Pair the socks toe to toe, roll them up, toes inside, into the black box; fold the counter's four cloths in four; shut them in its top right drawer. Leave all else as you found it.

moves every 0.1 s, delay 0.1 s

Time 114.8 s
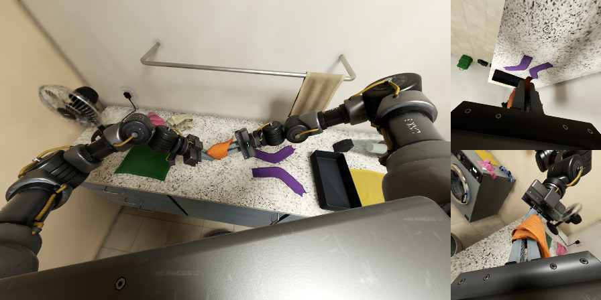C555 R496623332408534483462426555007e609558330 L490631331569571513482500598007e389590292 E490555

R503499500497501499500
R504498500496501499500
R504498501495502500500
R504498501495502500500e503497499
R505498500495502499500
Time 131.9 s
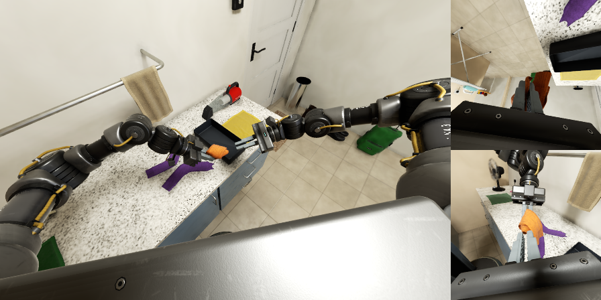C555 R513617335408534483472471592007e624555320 L489632331569571513482500598006e389590291 E490555

B500500486
B500500488
B500500489
B500500491
B500500493
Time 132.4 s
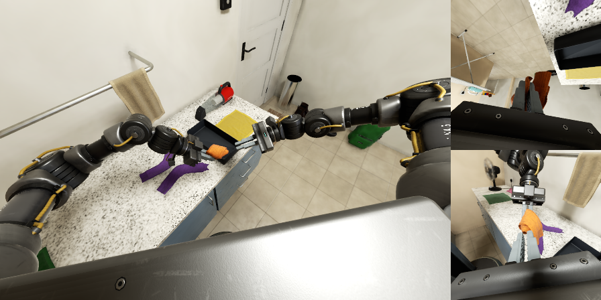C555 R513617335408534483472471592007e624555320 L489632331569571513482500598006e389590292 E490555

B500500496
hold
B500500499
B500500497
B500500495
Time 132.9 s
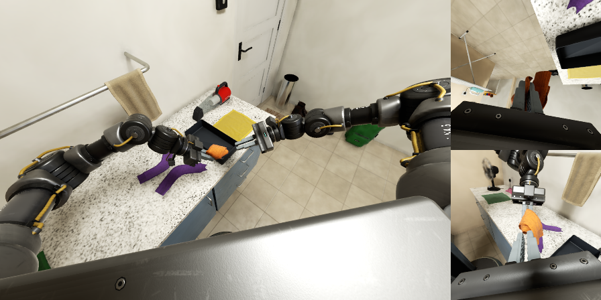C555 R513617335408534483472471592007e624555320 L489632331569571513482500598006e389590292 E490555

B500500492
B500500490
B500500488
B500500487
B500500485
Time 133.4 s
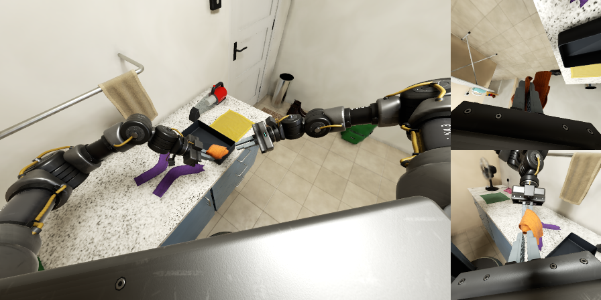C555 R513617335408534483472471592007e624555321 L489632331569571513482500598006e389590291 E490555

B500500484
B500500483
B500500483
B500500483
B500500484
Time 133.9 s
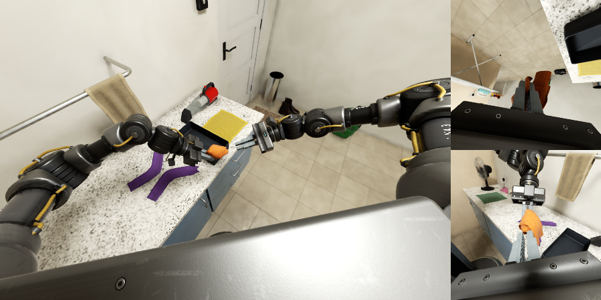C555 R513617335408534483472471592007e624555320 L489632331569571513482500598006e389590291 E490555

B500500484
B500500485
B500500487
B500500489
B500500491
